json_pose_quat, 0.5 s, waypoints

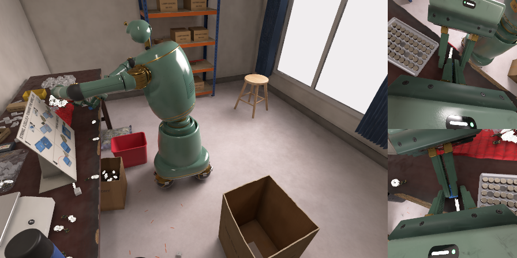R 562 191 738, 36 68 -64, 88 -47 0, 38. L 565 196 752, -34 -62 -71, -88 48 1, 4. Base. Camera -431 1236 1450, 20 -78 -59, -97 -24 0
{"right": {"position": [0.562, 0.191, 0.738], "rotation": [0.218, -0.776, -0.466, -0.364], "gripper": 0.038}, "left": {"position": [0.565, 0.196, 0.752], "rotation": [0.332, 0.474, -0.792, 0.193], "gripper": 0.004}, "base": [0.000, 0.000, 0.000]}

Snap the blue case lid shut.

{"right": {"position": [0.557, 0.179, 0.744], "rotation": [0.217, -0.776, -0.466, -0.365], "gripper": 0.035}, "left": {"position": [0.573, 0.210, 0.772], "rotation": [0.331, 0.473, -0.793, 0.195], "gripper": 0.007}}
